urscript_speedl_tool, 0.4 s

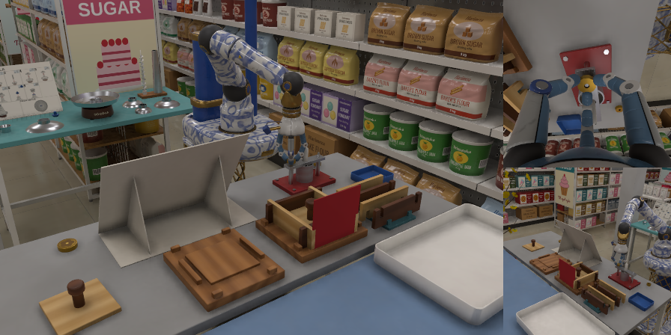R 127 589 1398, 2 100 0, 10 -1 99, 24, tips 0 -21 146, 17 10 146, -17 10 147. Base. Camera 700, 0 41 91, 100 1 0

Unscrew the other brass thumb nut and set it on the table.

speedl(in_tool([0.002, -0.002, -0.013, 0.00, -0.01, 1.35]), a=5)
rq_move(203)
set_thumb([0.000, -0.019, 0.005])
set_index([0.024, 0.012, 0.008])
set_middle([-0.026, 0.014, 0.011])
set_base([0.000, 0.000, 0.000])
